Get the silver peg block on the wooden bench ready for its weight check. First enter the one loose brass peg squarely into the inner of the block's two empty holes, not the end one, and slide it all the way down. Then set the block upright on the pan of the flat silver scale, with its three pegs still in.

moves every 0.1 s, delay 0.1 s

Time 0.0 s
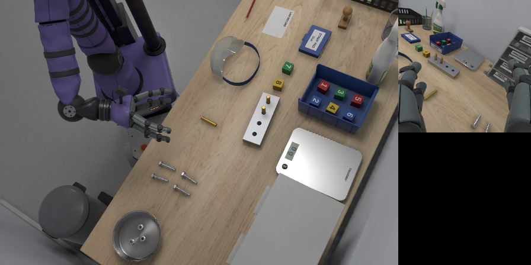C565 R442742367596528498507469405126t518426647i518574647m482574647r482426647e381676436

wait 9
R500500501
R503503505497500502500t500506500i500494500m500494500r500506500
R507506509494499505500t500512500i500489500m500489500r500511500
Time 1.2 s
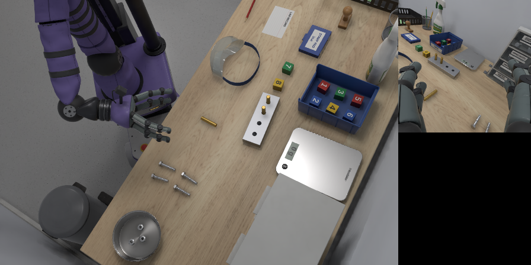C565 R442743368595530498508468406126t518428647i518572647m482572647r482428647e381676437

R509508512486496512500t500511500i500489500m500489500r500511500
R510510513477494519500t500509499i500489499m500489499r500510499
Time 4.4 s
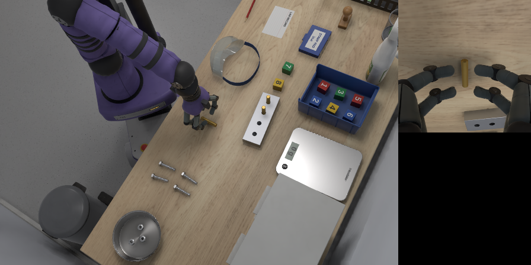C565 R461798388506600497555499584026t518479631i518521631m482521631r482479630e399681408

R501514500502500504500
R500511501501500502500
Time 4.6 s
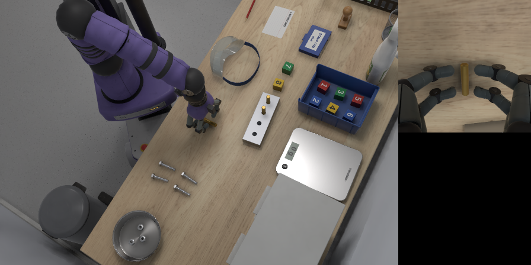C565 R461802388501600500555500584026t518479631i518521631m482521631r482479630e401683404

R500507500
hold
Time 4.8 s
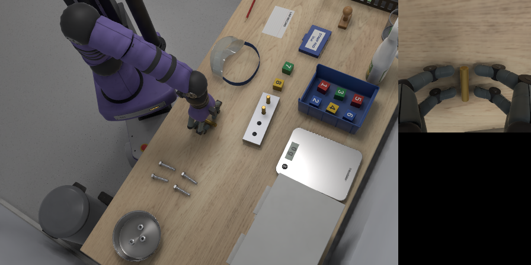C565 R461804388500600500555500584026t518479631i518521631m482521631r482479630e403684403

hold
Rt500505500i500497500m500497500r500503500
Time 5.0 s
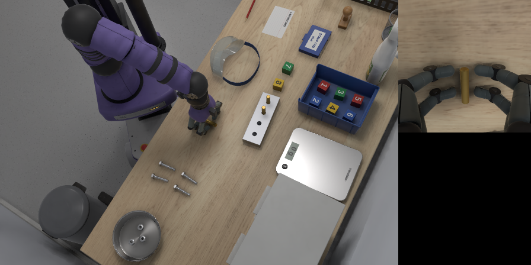C565 R461804388500600500555500584026t518479631i518521631m482521631r482479630e403684403

Rt500507500i500495500m500495500r500505500
hold
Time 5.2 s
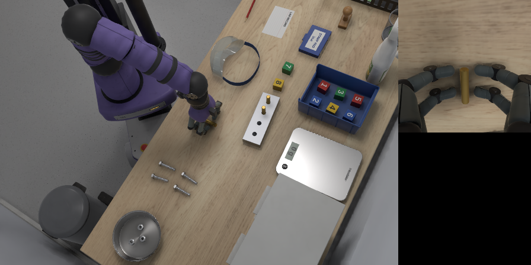C565 R461804388500600500555500584022t518482631i518520631m482520631r482480630e403684403

Ri500495500m500495500r500505500
Rt500502500i500495500m500495500r500505500
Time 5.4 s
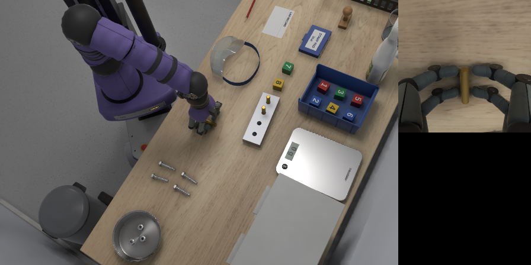C565 R461804388500600500555500584015t518486631i518517631m482517631r482484630e403684403

Rt500502500i500495500m500495500r500505500
Rt500503500i500495500m500495500r500505500
